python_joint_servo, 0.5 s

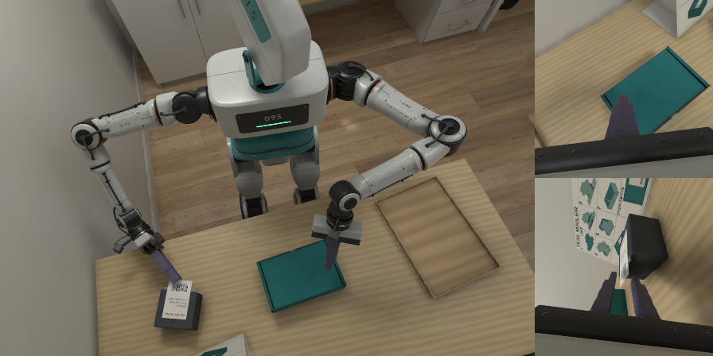R joints 44 87 -92 96 50 41 -70, 485 -382 78, 82 54 -17, -14 -9 -99, 30. L joints 98 39 -100 113 -112 67 60, 527 98 150, 47 -17 -87, -34 -94 0, 0. Torso joints 349. Base. Camera 709 -34 1174, -43 -1 -90, 14 99 -7
right.servo_j([0.762, 1.521, -1.606, 1.683, 0.872, 0.717, -1.223])
right.gripper.move(0.030)
left.servo_j([1.716, 0.686, -1.740, 1.975, -1.947, 1.161, 1.050])
left.gripper.move(0.000)
torso.move(0.349)
base.move(0.000, 0.000, 0.000)

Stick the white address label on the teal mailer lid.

right.servo_j([0.762, 1.521, -1.607, 1.684, 0.873, 0.717, -1.225])
right.gripper.move(0.000)
